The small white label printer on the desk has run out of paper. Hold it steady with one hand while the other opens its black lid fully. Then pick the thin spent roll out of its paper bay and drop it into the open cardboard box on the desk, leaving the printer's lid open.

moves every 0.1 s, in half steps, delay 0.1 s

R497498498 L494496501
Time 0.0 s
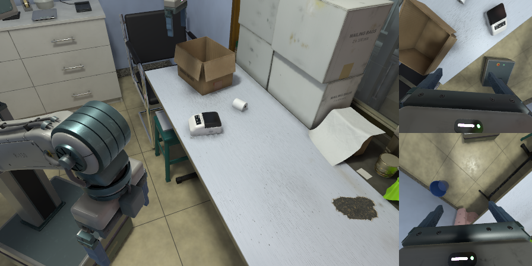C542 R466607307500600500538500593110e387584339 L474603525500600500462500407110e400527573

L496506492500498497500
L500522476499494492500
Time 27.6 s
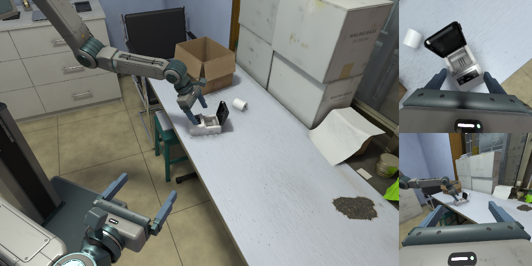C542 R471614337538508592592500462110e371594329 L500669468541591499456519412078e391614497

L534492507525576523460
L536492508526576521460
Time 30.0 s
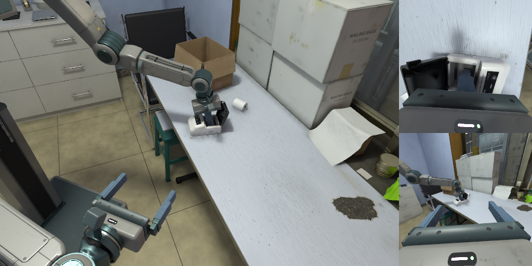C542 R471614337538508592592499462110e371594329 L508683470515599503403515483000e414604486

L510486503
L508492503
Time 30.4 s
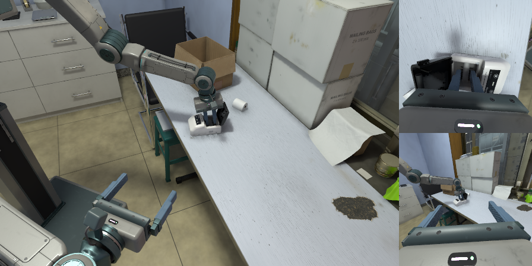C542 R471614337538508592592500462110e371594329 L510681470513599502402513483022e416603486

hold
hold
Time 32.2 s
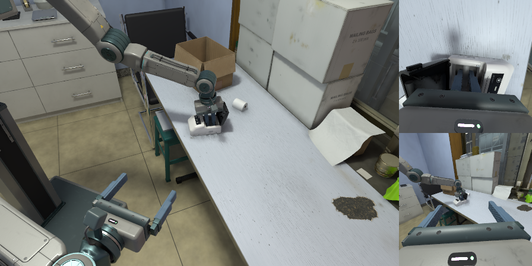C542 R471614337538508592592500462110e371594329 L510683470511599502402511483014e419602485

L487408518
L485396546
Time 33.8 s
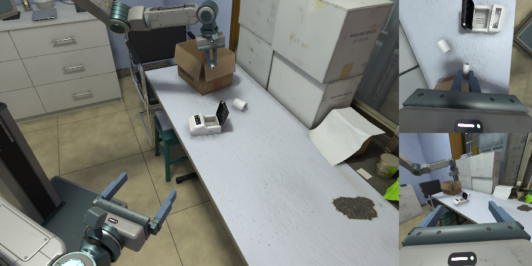C542 R471614338538508592592499462110e371594329 L511634512511599502402511485014e416591525

L498470585502500501500
L497476584
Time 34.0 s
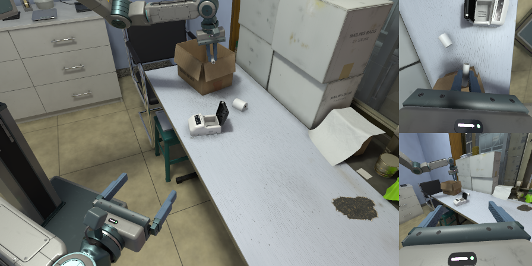C542 R471614338538508592592500462110e371594329 L511631519510599503402510485014e416587530

L494482580502500501500
L493486581
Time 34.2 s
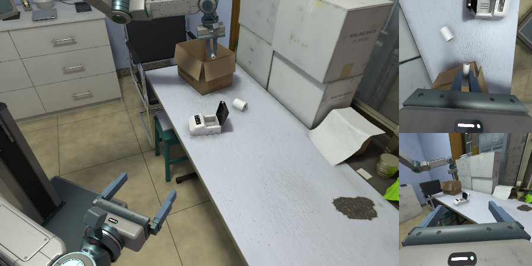C542 R471614338538508592592499462110e371594329 L512630527510599503402510485014e416584534

L492488583502498501500
L491492587
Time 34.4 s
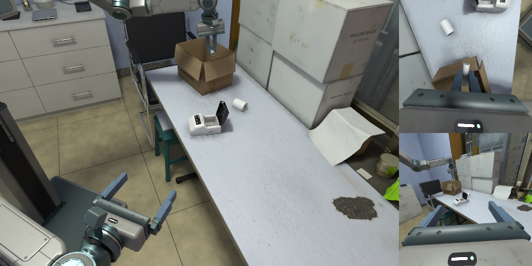C542 R471614338538508592592499462110e371594329 L511629534509600503402510485014e416581538

L489494588
L488498585
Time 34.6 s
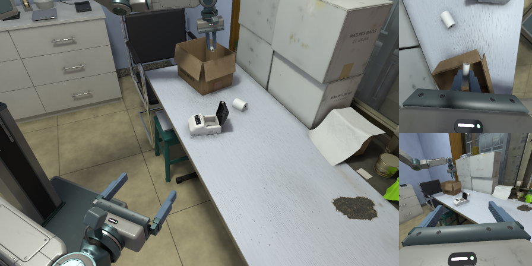C542 R471614338538508592592499462110e371594329 L511629541509600503402509484014e415578541

L486500581
L483502582498498499500
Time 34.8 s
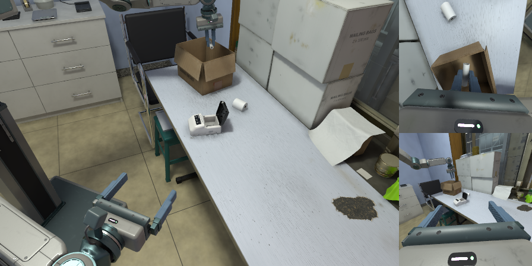C542 R471614338538508592592499462110e371594329 L510629549509600503402509484014e414575545

L481506585497498498500
L482516580498498496500
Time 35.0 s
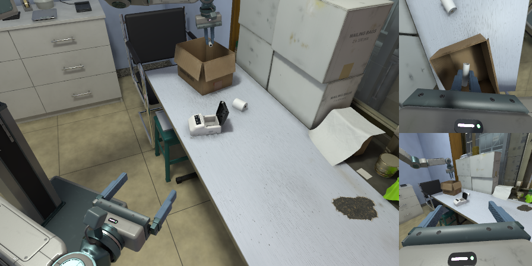C542 R471614338538508592592499462110e371594329 L509629556509600503402509484014e413573547

L483532572
L485558551
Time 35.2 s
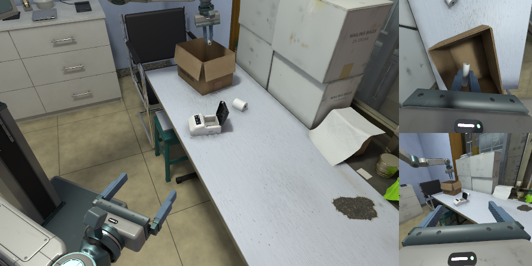C542 R471614338538508592592499462110e371594329 L508631563510599502402510483014e412571550

L489580532
L493592513
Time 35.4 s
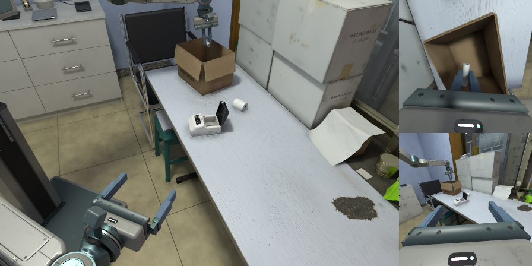C542 R471614338538508592592499462110e371594329 L507637568510599502402510483014e412571550

L498592503501500498500
L498580499
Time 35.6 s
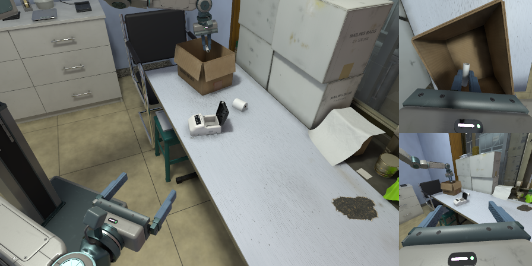C542 R471614338538508592592499462110e371594329 L507645569510599502402510483014e414573547

L497566498
L496538499
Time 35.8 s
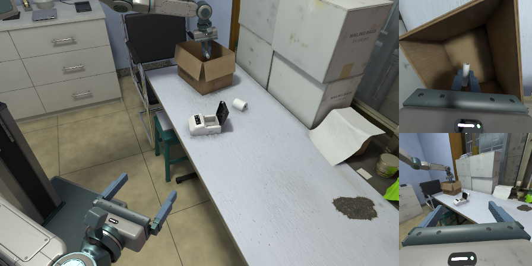C542 R471614338538508592592500462110e371594329 L507653569511599502402511483014e416576543

hold
L496500499
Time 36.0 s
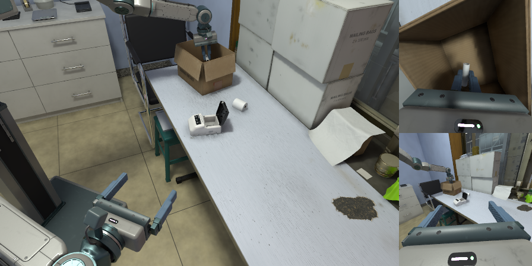C542 R471614338538508592592499462110e371594329 L507656569511599502402511483014e417577540

hold
hold
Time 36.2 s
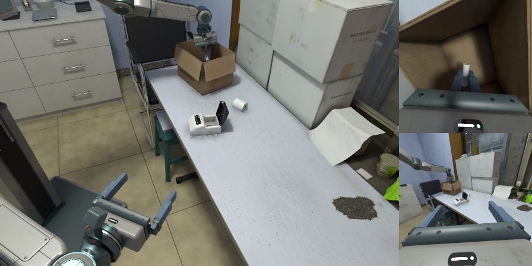C542 R471614338538508592592499462110e371594329 L507657569511599502402511483014e417577540

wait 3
L497494498
hold
hold
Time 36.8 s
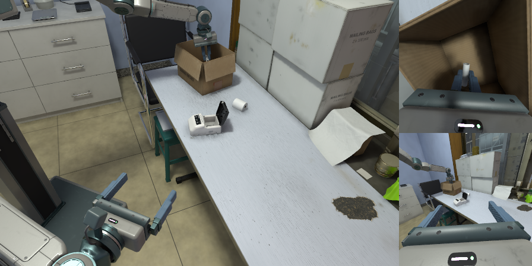C542 R471614338538508592592499462110e371594329 L507657569511599502402511483014e417577540

L497494500
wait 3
L497494498500500500536
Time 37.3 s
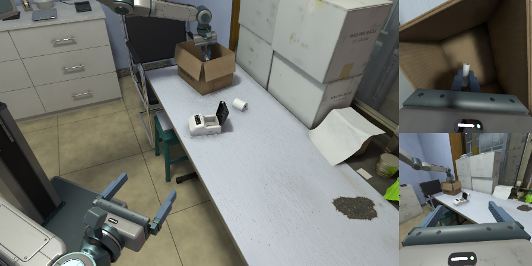C542 R471614338538508592592499462110e371594329 L507656569511599502402511483014e417577540

L497492498
L497490498
L496486499
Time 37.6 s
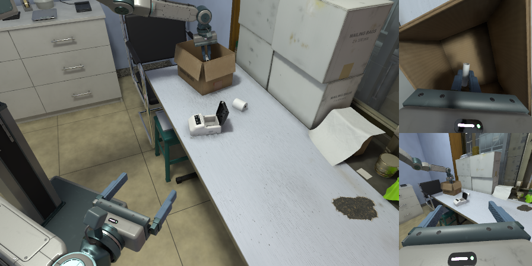C542 R471614338538508592592499462110e371594329 L507656569511599502402511483014e417577540

L496470499
L496448499
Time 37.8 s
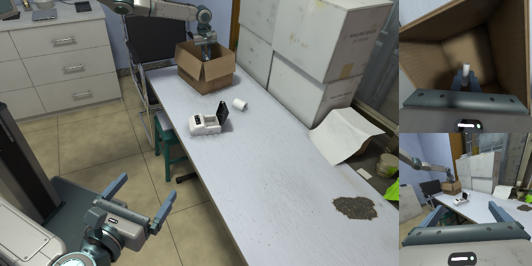C542 R471614338538508592592499462110e371594329 L507656569511599502402511483026e417577541

L496418499
L496394499
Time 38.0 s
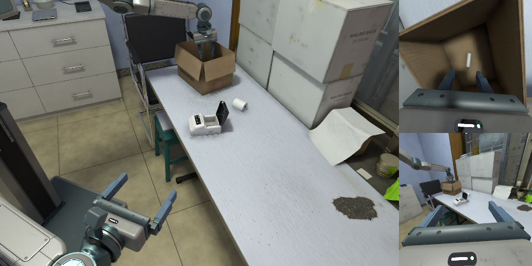C542 R471614338538508592592499462110e371594329 L507652569511599502402511483050e416576543

L497380498
L497380498500500500540
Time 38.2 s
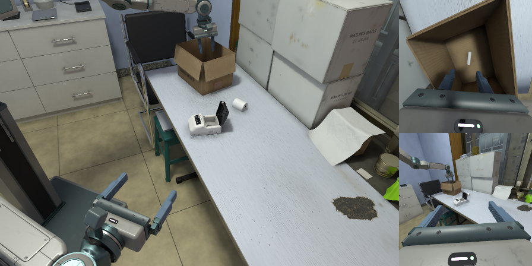C542 R471614338538508592592499462110e371594329 L507644569511599502402511483050e413574547

L497400498500500500540
L497424498500500500540
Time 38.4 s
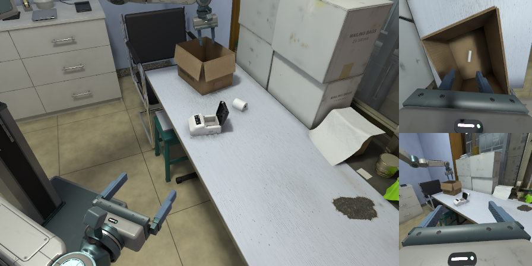C542 R471614338538508592592499462110e371594329 L507634569511599502402511483050e411570552

L497456498500500500540
L496478499500500500528
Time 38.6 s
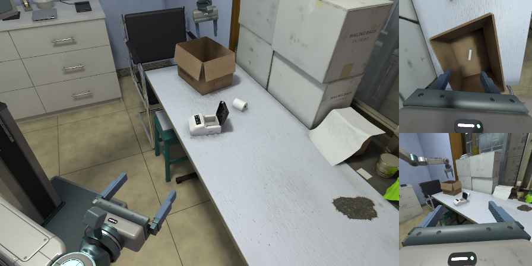C542 R471614338538508592592499462110e371594329 L507626569511599503402511483082e411566554

hold
hold
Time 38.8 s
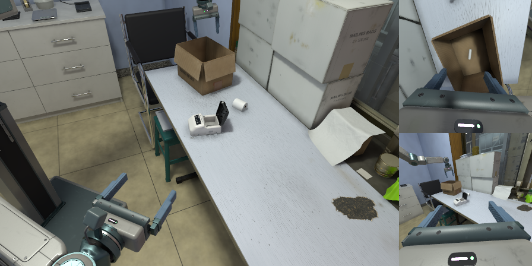C542 R471614338538508592592499462110e371594329 L507624569511599503402511483090e410565555

hold
hold
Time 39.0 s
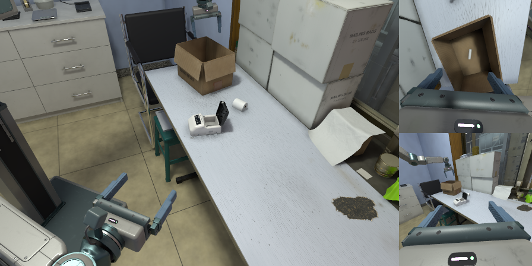C542 R471614338538508592592499462110e371594329 L507624569511599502402511483110e410565555

hold
hold
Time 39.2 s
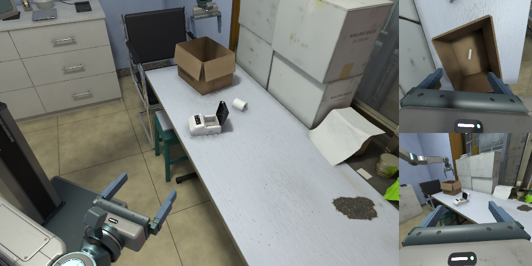C542 R471614338538508592592499462110e371594329 L507624569511599502402511483110e410565555

hold
hold
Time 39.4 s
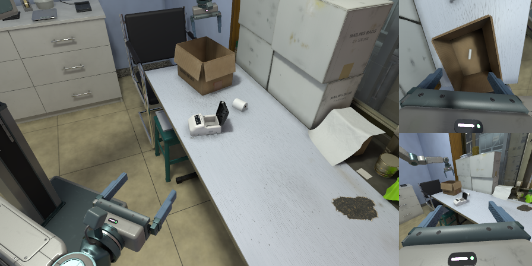C542 R471614338538508592592499462110e371594329 L507624569511599502402511483110e410565555

hold
hold
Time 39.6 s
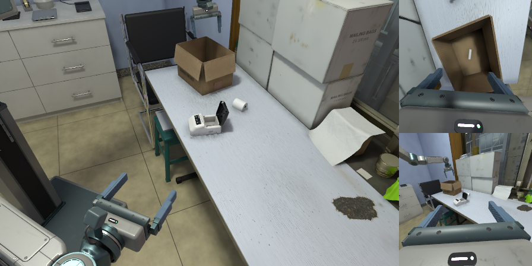C542 R471614338538508592592499462110e371594329 L507624569511599502402511483110e410565555

hold
hold
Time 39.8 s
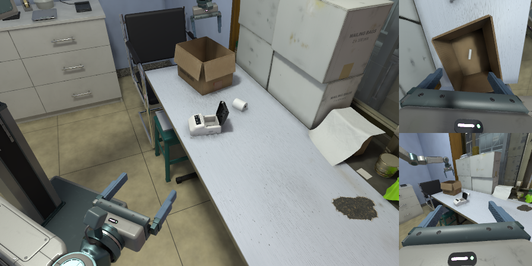C542 R471614338538508592592499462110e371594329 L507624569511599502402511483110e410565555

done
